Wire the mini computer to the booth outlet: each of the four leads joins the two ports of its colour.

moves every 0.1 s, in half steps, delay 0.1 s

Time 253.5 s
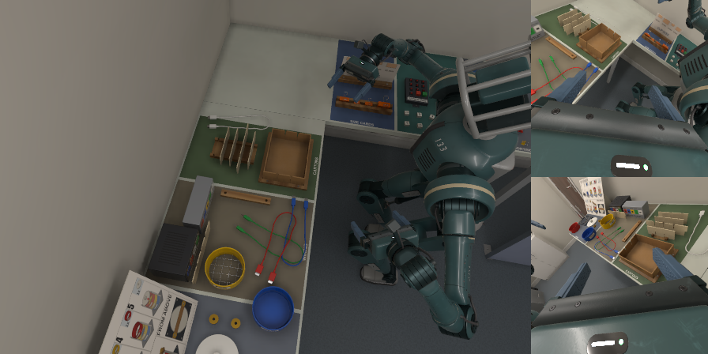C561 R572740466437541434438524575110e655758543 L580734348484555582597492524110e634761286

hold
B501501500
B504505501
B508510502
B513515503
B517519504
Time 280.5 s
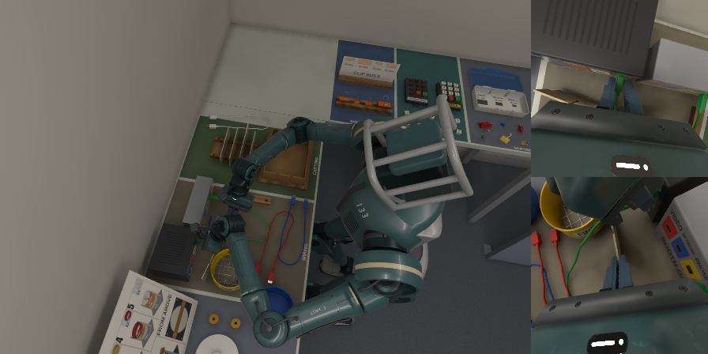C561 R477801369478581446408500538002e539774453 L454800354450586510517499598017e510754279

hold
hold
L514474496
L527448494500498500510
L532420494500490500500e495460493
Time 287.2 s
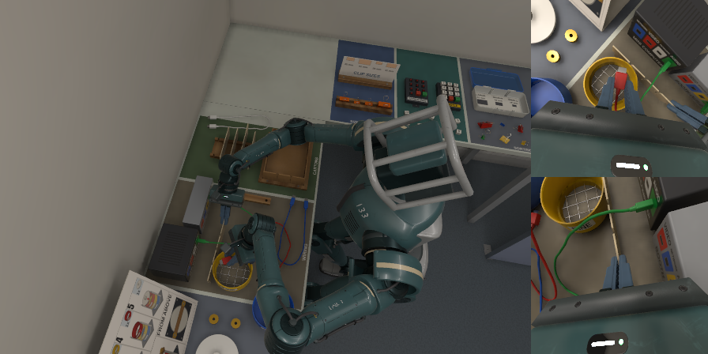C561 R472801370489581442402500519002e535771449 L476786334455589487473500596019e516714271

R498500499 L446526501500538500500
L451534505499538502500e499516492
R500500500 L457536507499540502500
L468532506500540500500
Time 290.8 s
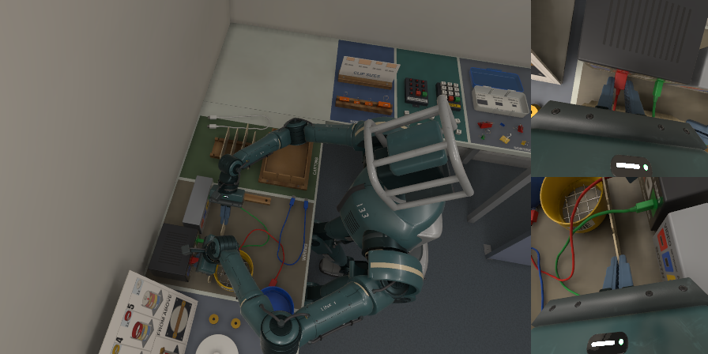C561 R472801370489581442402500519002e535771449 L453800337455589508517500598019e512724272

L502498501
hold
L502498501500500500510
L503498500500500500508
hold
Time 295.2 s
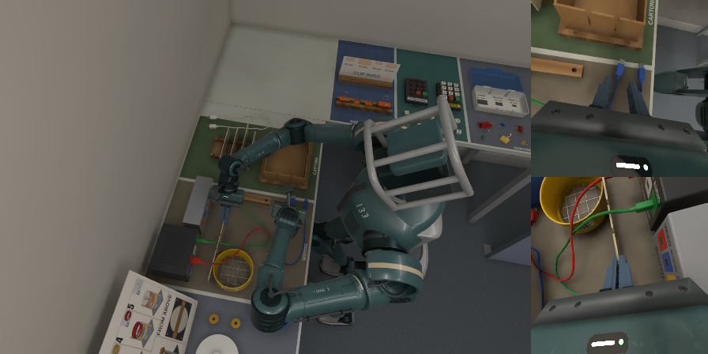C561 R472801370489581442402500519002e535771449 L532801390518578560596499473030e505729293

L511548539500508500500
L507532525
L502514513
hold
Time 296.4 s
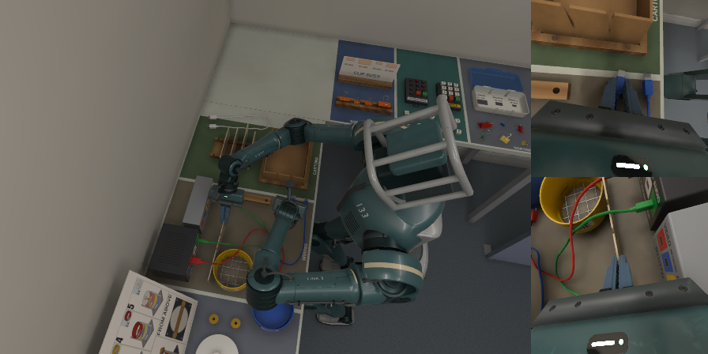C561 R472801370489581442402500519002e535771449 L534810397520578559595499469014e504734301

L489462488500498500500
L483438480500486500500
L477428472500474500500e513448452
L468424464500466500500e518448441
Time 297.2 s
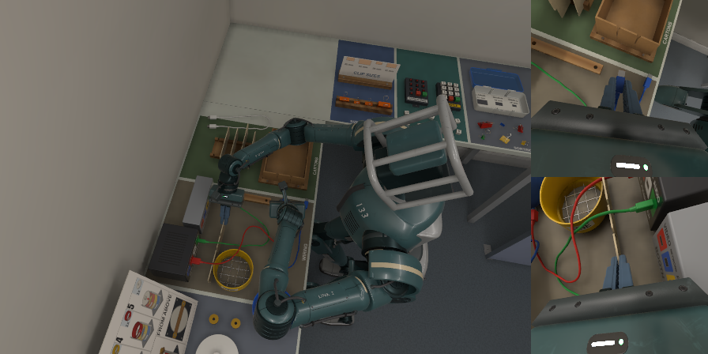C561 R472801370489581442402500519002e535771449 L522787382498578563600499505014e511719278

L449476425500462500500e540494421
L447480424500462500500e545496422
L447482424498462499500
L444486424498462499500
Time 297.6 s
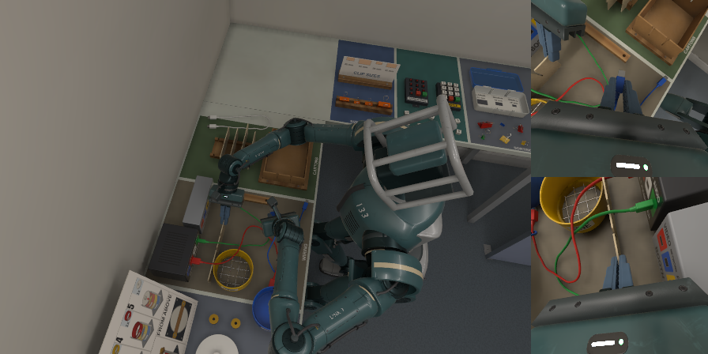C561 R472801370489581442402500519002e535771449 L511782367481578560595499532014e520718262

L443490426500462500500
L440494426499462502500
L437498426499462502500e540508458
L435500429500462500500
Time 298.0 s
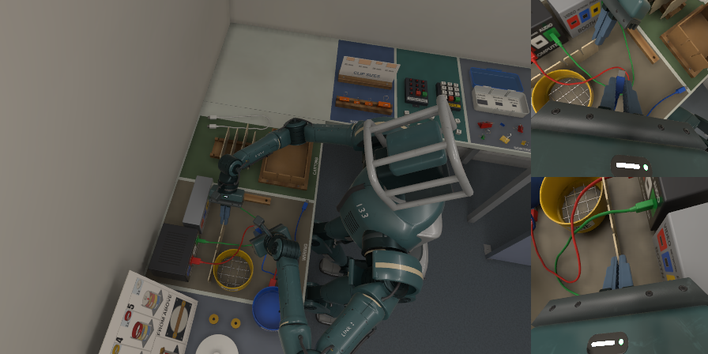C561 R472801370489581442402500519002e535771449 L499781352466578552583499556014e529721251

L433504431500462500500
L432508432498462499500
L429512435498462499500
L427516441500462500500e504506495
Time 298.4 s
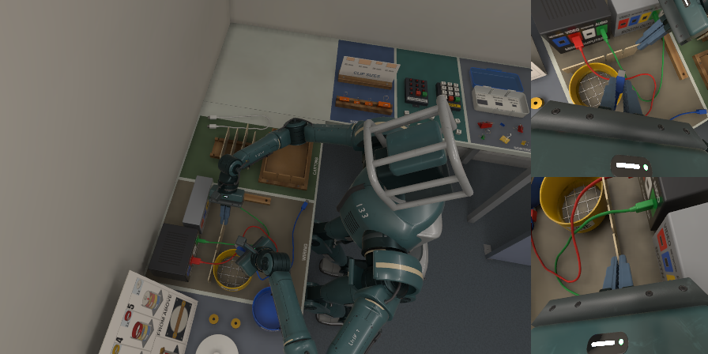C561 R472801370489581442402500519002e535771449 L485782338454579541565499576014e533724246

L423522448499462502500
L421528460499462502500
L419532471499462502500
L420536482500462500500
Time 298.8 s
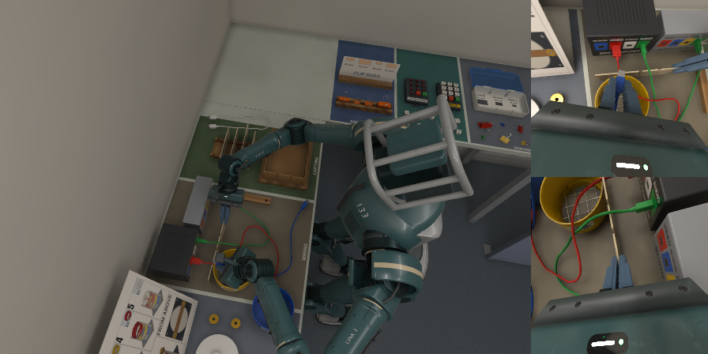C561 R472801370489581442402500519002e535771449 L468788329444579526542499591014e529726249

L424538492500464500500e452508546
L439532497499468502500e456502547
L457522497499476502500
L479510497502486501500
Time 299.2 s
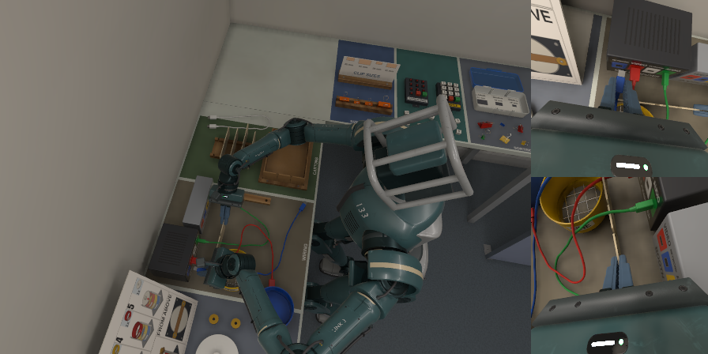C561 R472801370489581442402500519002e535771449 L456794328440579514522500598014e522727256

L493502499
L500500500500500500500
hold
hold
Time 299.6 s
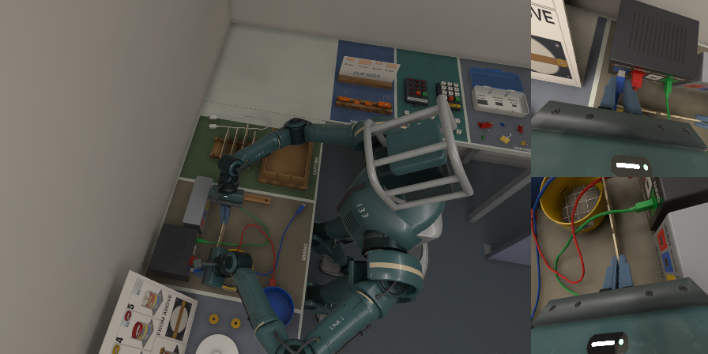C561 R472801370489581442402500519002e535771449 L454795328439578512518499598014e520727258

hold
hold
L496508502
L495516503
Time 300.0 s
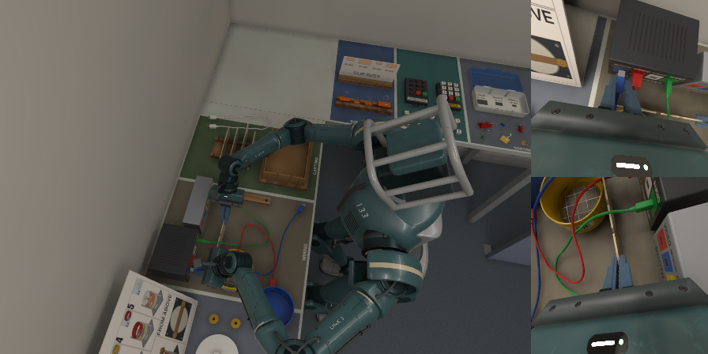C561 R472801370489581442402500519002e535771449 L454795328439578512518499598014e520727258

L496524502
L499524502
L500516500
hold
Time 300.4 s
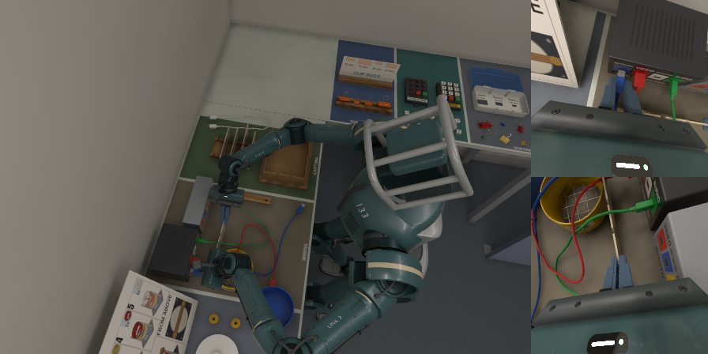C561 R472801370489581442402500519002e535771449 L453799328439578512518499598014e519730259

L494502500
L487502502
L479502503
L475502504
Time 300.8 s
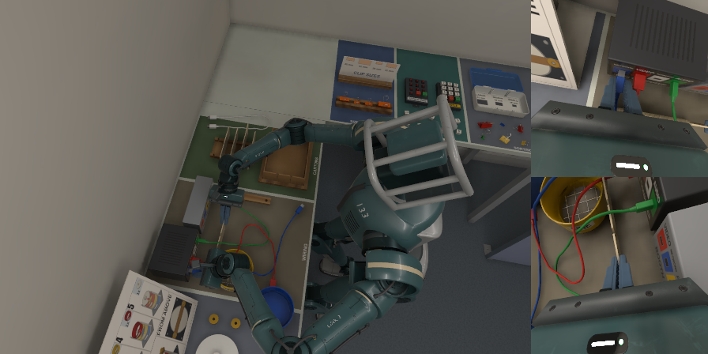C561 R472801370489581442402500519002e535771449 L452800328440579512518499598014e519730260

L480498504
L487498502
hold
hold
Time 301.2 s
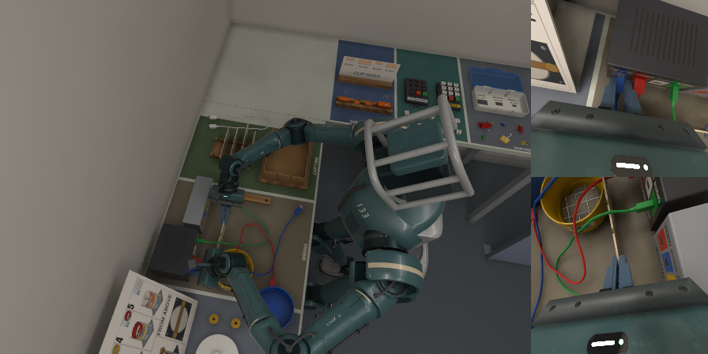C561 R472801370489581442402500519002e535771449 L451800329440579511518499598014e518730261

L476498503
L465498506
L465498506
L472498505
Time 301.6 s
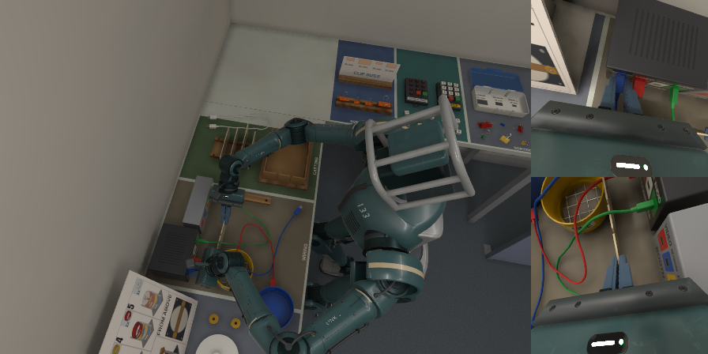C561 R473800370489581442402500519002e535771449 L450800329441580511518499598014e517730262

L486498501
L498498499e504496495
L503498500
hold
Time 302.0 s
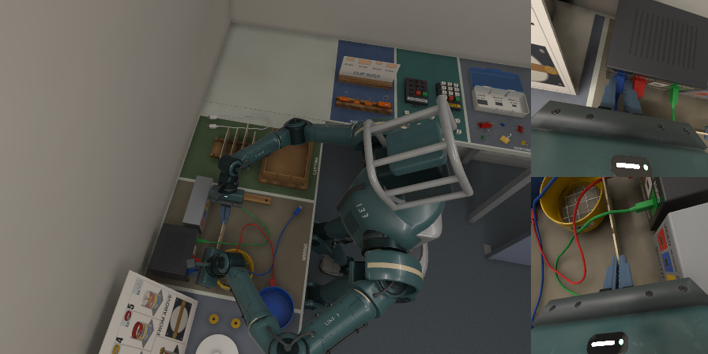C561 R472801370489581442402500519002e535771449 L450800329440579512518499598014e517730262

hold
hold
L503498500500500500510
L503498500500500500508
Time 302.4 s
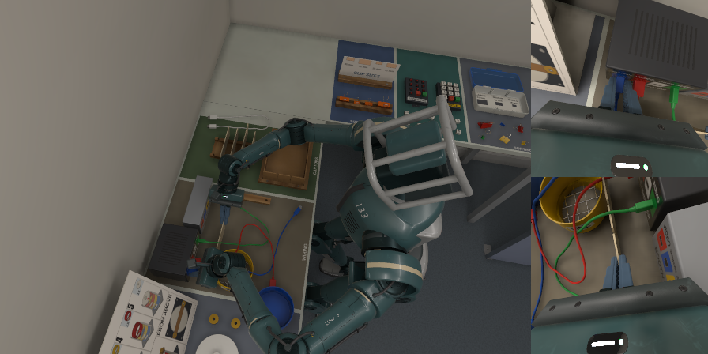C561 R472801370489581442402500519002e535771449 L450800329439579512518499598018e517729262

hold
L498500499
hold
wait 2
R494500498 L518478497502502501500
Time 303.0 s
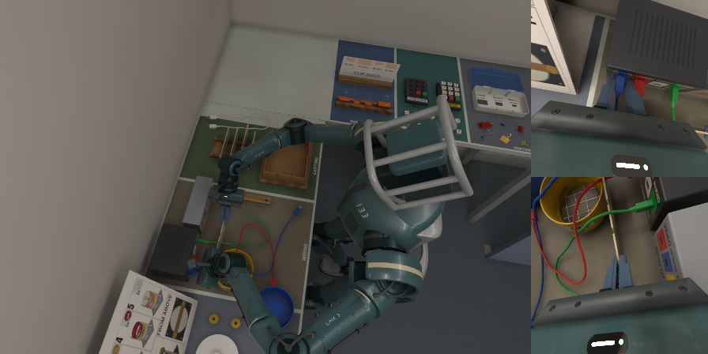C561 R472801370489581442402500519002e535771449 L450800329439579512518499598022e518729261

R490500494 L538454491500504503500
L549438466500508503500
R497500497500500500514 L550442440499512502500
R498500499 L546450418499514502500
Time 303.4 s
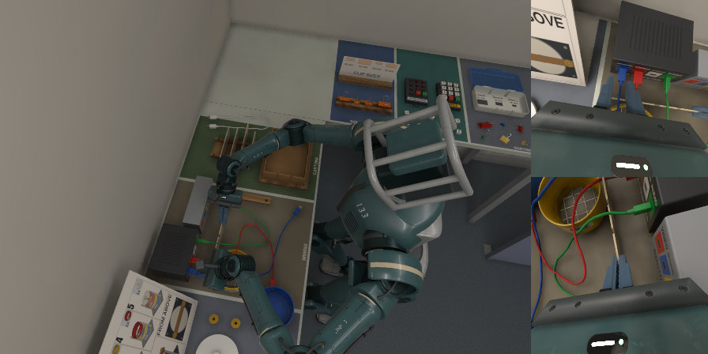C561 R471801370490581442402500518004e535771447 L459789322439577515523500597022e527726250

L540462410499516502500
L530472420500516500500
L521480443502514501500
L510488471
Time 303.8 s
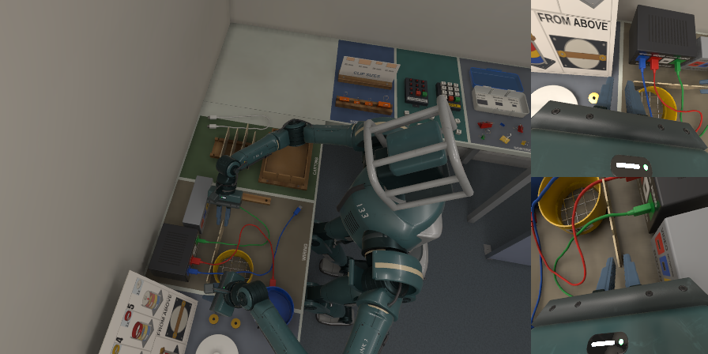C561 R471801369490581442402500518016e534771447 L465782306440577522534500594022e545729237

hold
hold
hold
R502478515
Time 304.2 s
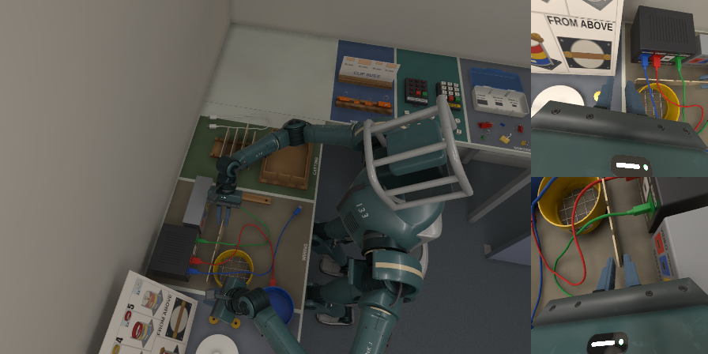C561 R471801369490581442402500518016e534771447 L466781305440576523535500594022e547730236

R507456528
R525444520
R546450493503498500518
R563466462
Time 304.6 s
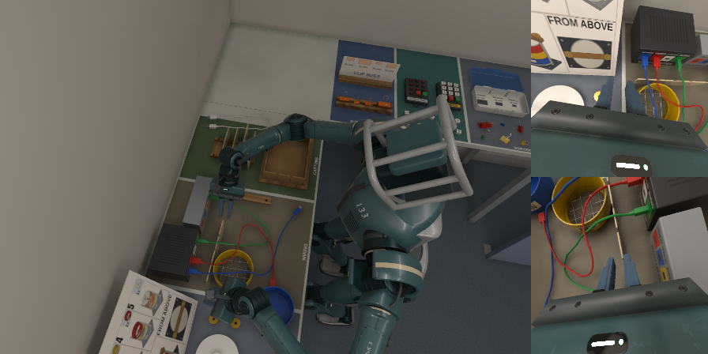C561 R476791372490581443402500518019e535767452 L465782305440577522534500594022e547730236

R569480440503498500500
R572490430503498500500
R572494427503498500500
R572498427501498498500
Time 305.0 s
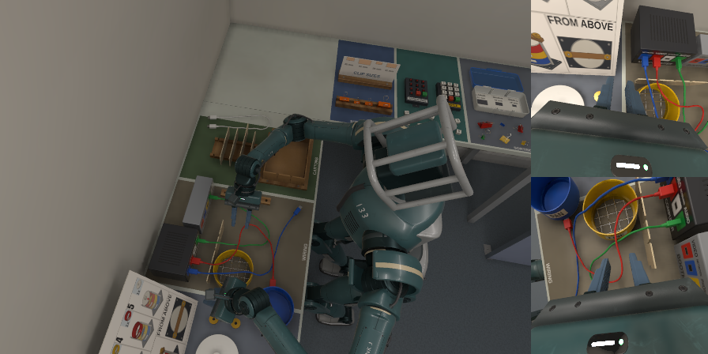C561 R489788361490582444401500517034e535768451 L465782305440577522534500594022e547730236

R572504427501498498500
R568512426503498500500e491518452
R566518425503498500500
R566524425
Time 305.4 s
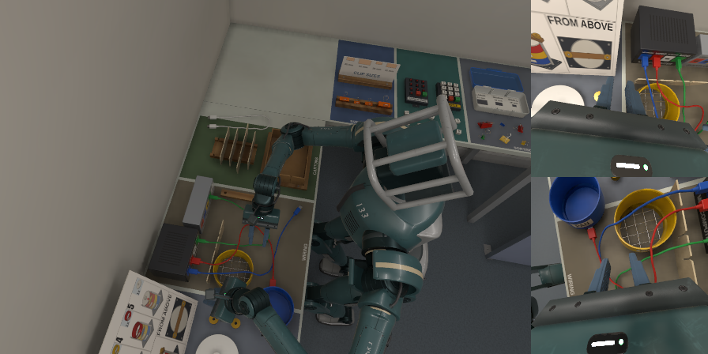C561 R503790346491583446401500516034e532770443 L465781305440576522534500594022e547730236

R562526429501498498500
R552522441503498500500
R537516458503498500500
R519510479
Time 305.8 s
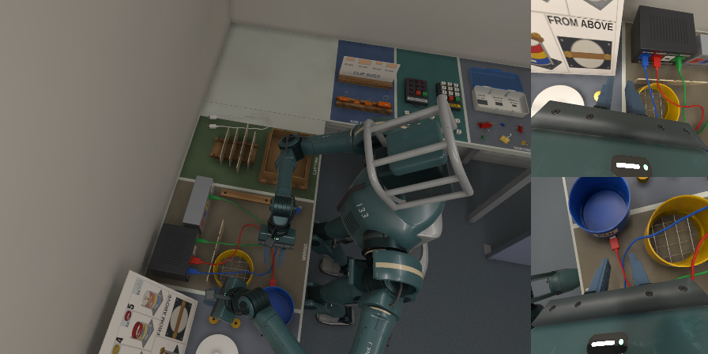C561 R515795331492585447401500515034e531774430 L466782305440577522534500594022e547730236

R505504494
hold
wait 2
R496524486503496500495
R494548471504490498500
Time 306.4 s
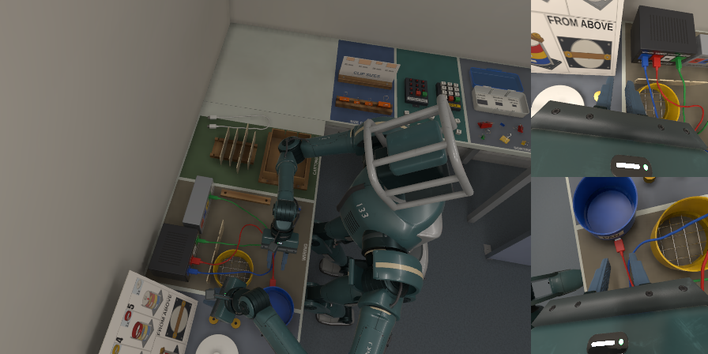C561 R516795330492585447401500514033e531774429 L466782305440577522534500594022e547730236

R495562461504488498500
R496562462504490498500
R497550470
R499532480502498501500
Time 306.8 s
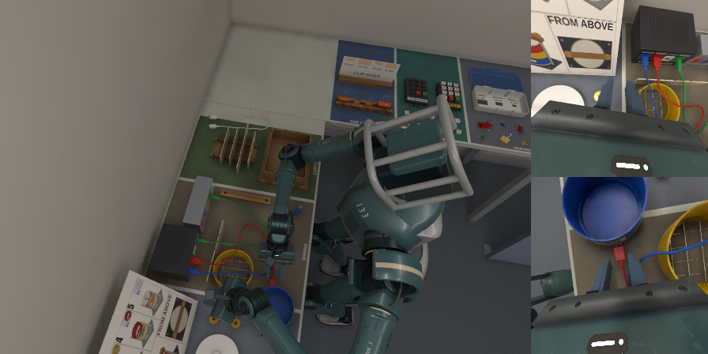C561 R515808323497586450400501507029e532777422 L466782305440577522534500594022e547730236

R499516492
hold
hold
R498504499500500500471
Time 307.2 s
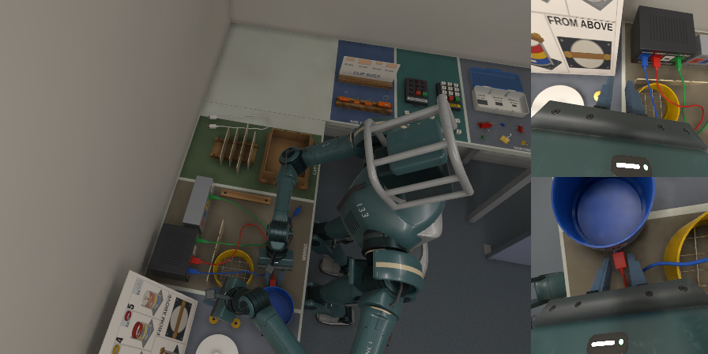C561 R515810321497587450400500507029e532777421 L466781305440576522534500594022e547730236

hold
hold
hold
hold
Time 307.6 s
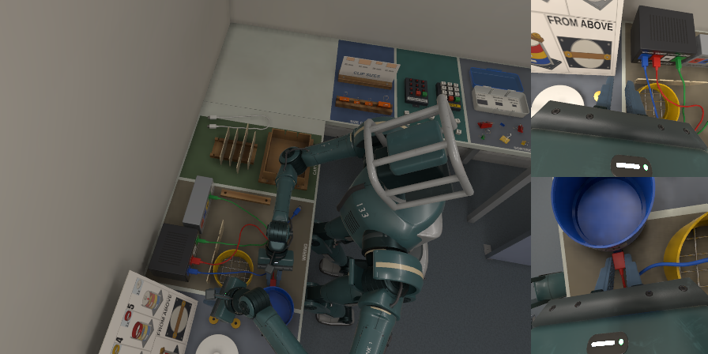C561 R515810321497587450400500506019e532777421 L466782305440576522534500594022e547730236

hold
R502502513
R502498525500502500500
R501482535501506498500 L500500500
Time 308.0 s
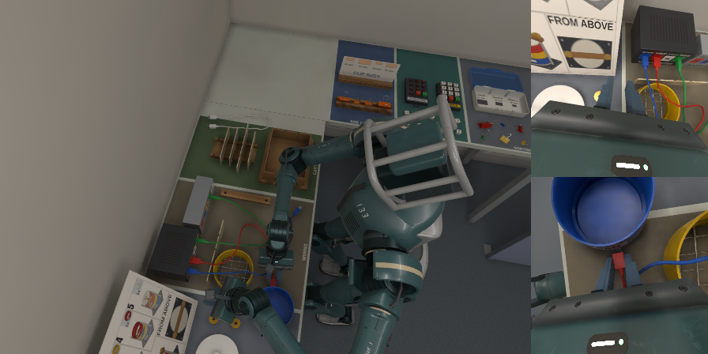C561 R515810323496586450400500507019e532778423 L465782305440577522534500594022e547730236

R499462534501512498500
R497448527500524500500
R494444524500534500500
R492442525500540500500
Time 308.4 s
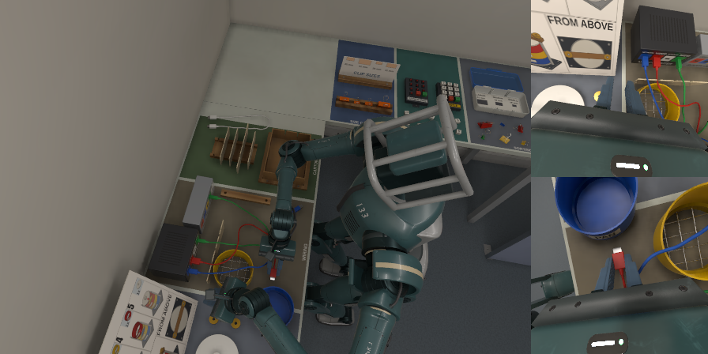C561 R515801329489586451403500522019e531775428 L466782305440576522534500594022e547730236

R487444526500540500500
R482450532500540500500e493488505
R475456537500540500500e495490506 Le500494500
R469466542500540500500
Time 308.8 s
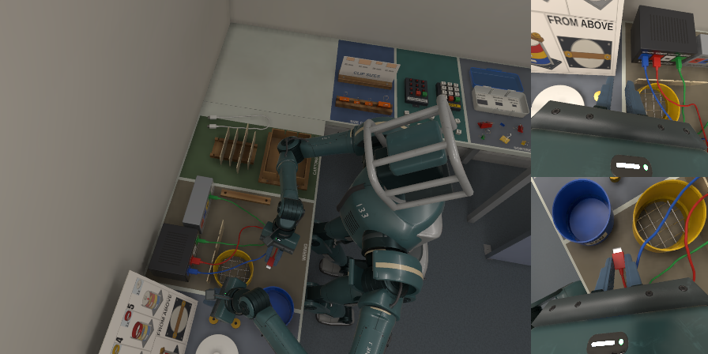C561 R511791336476586456413501549019e530772429 L466782305440577522534500594022e547730236

R463472545502540501500
R458482548502540501500
R456488550500540500500
R455492548500540500500
